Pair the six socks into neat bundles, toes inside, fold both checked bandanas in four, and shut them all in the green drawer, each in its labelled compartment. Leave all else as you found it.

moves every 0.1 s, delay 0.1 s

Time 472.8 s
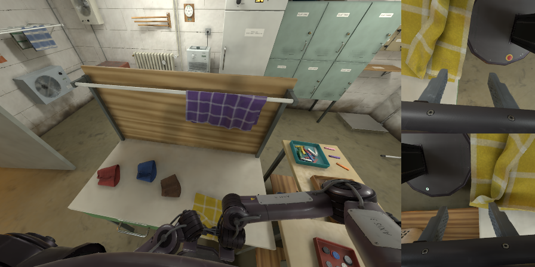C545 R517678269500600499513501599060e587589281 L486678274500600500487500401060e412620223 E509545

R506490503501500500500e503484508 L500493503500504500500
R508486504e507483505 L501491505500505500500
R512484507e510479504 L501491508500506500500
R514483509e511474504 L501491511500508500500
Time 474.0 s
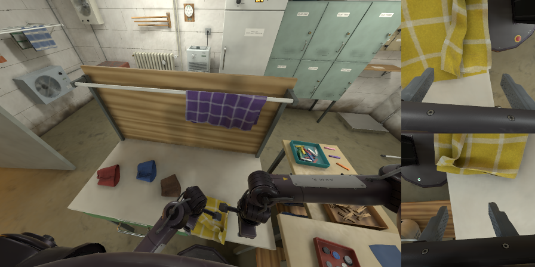C545 R535662284500600500513500599060e603568278 L488673290497600495454494411100e430625224 E509545

R515492514 L500504508499503500500
R513493511 L500504505
R509496508 L499504503
R505497505 L499503501
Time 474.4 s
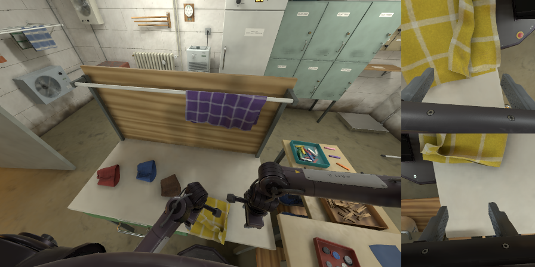C545 R541659290499600500513500599060e607564274 L488675293496600494451493413100e433626226 E509545

R502498502
hold
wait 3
R498499499
L498500499
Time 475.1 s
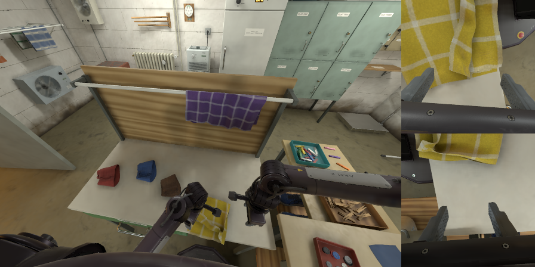C545 R542659291500600500513500599060e608563273 L488675293496600494451493413100e433626227 E509545

R498500499
hold
hold
hold
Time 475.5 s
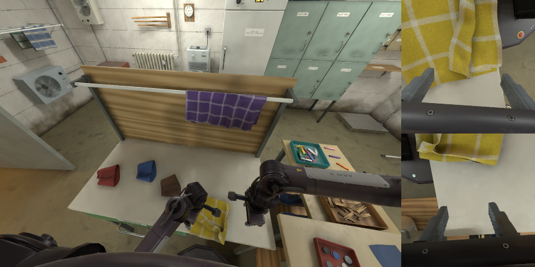C545 R542659291500600500513500599060e608563273 L488675293496600494451493413100e433626227 E509545

L499501499
L500502499
L500505499
L500507500
L500508500
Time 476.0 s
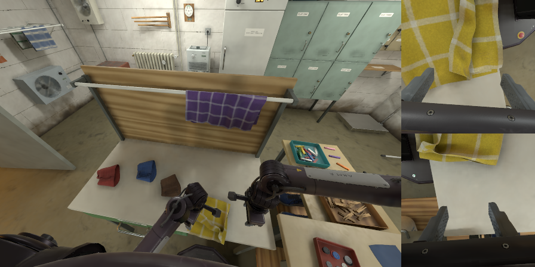C545 R542659291500600500513500599060e608563273 L488677293496600494451493413100e433626227 E509545

L500509499
L500510498
L500509498
L499507497
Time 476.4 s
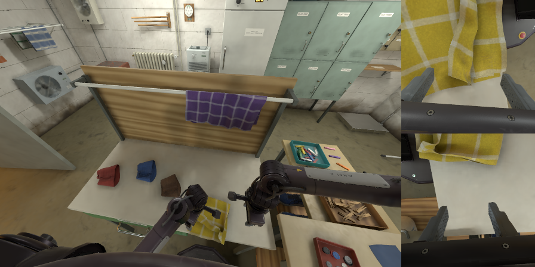C545 R542659291500600500513500599060e608563273 L488681293496600494451493413100e432626227 E509545

L498505496
L497504494
L496502492
L496500491
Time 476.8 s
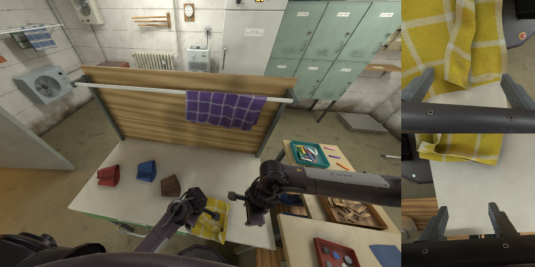C545 R542659291500600500513500599060e608563273 L488684292496600494451493413100e430625227 E509545

L496500491
L495500491
L495500490
L495499490
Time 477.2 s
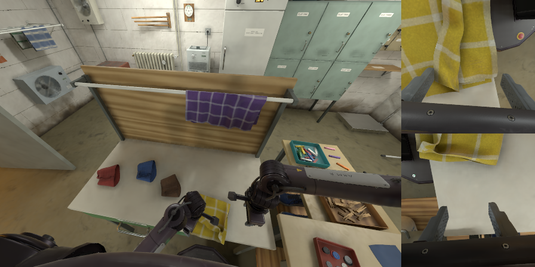C545 R542659291500600500513500599060e608563273 L486684288496600494451493413100e427625224 E509545

L495499491
L495500490
L496500490
L496499490
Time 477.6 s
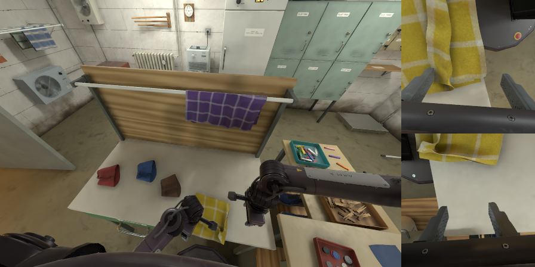C545 R542659291500600500513500599060e608563273 L484684284496600494451493413100e424623222 E509545

L495499490
L494499490
L494500489
L495500488
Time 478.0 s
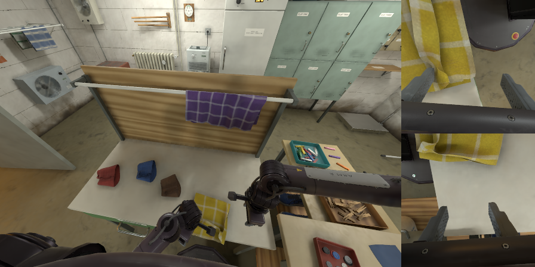C545 R542659291500600500513500599060e608563273 L483684281497600494451493413100e421622219 E509545

L494499488
L494499488
L494499488
L495499488
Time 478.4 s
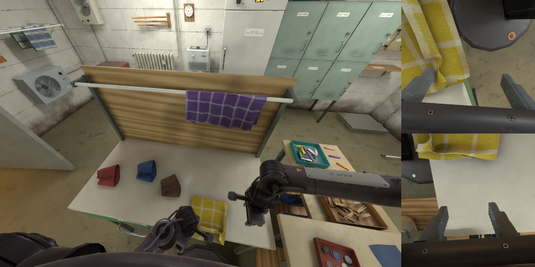C545 R542659291500600500513500599060e608563273 L480683276497600494451493413100e417619217 E509545

L495499488
L495496489
L494493490
L495492492
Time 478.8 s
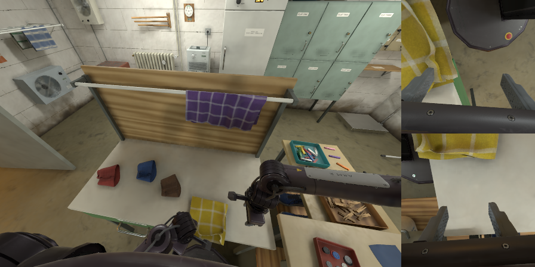C545 R542659291500600500513500599060e608563274 L478682270497600494451493413100e412617215 E509545

L496491494
L497493495
L498495496
hold
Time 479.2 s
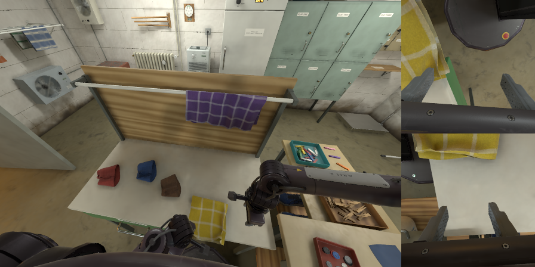C545 R542659291500600500513500599060e608563274 L477679268497600494451493413100e410615213 E509545

hold
hold
R500497499e499496501 L499498499
R500492499e499490502 L499492499e498492502
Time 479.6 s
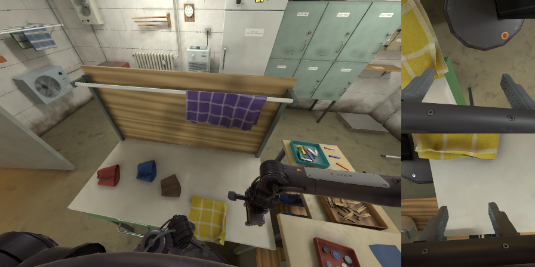C545 R542659291500600500513500599060e608563274 L476679267496600494451493413100e410615212 E509545

R499484499e499483502 L500484499e498485503
R499478499e500479501 L500478500e500481501
R499473499e500477500 L500474499e502479498
R500474499e500478500 L500475499e502479498
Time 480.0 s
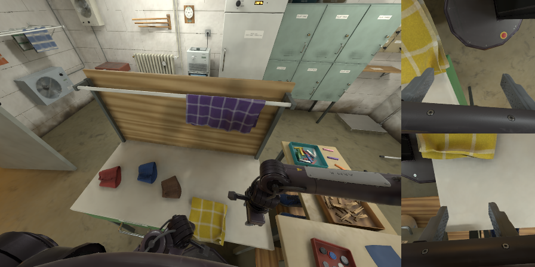C545 R542658291500600500513500599060e608562274 L476678267497600494451493413100e409615213 E509545

R500477499e500479500 L500477499e501479499
R500479499e500479501 L499479499e501479500
R499480499e499479501 L499480499e501479500
R499479499e499479501 L499479499e501479500
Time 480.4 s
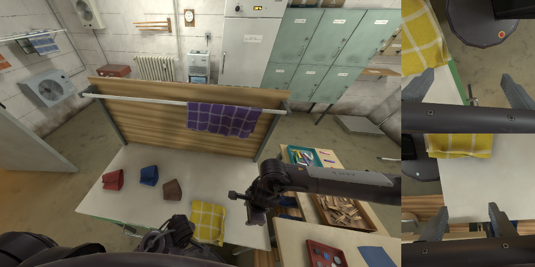C545 R542657291500600500513500599060e608562274 L476677267497600494451493413100e409615213 E509545

R500480499e499480501 L500480499e501480500
R500485499e499483501 L500486499e501481501
Le501489501
hold
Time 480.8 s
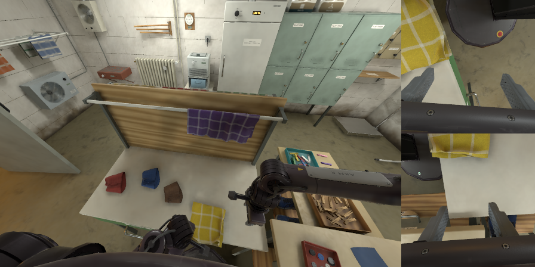C545 R542658291500600500513500599060e608562274 L476678267497600494451493413100e409615213 E509545

hold
hold
hold
B499500500
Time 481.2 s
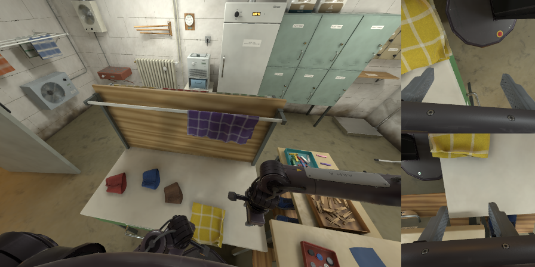C545 R542659291500600500513500599060e608562274 L476679267497600494451493413100e409615213 E509545

L499499499 B490500502
B477499506
L499499496501500500500 B469498508
B472498507
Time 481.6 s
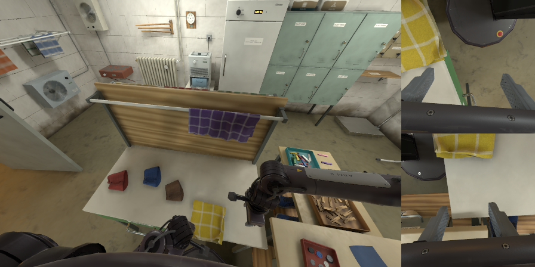C545 R542659289500600500513500599060e608562272 L476679266496600493451492413100e409614212 E509545

B485499504
hold
hold
hold
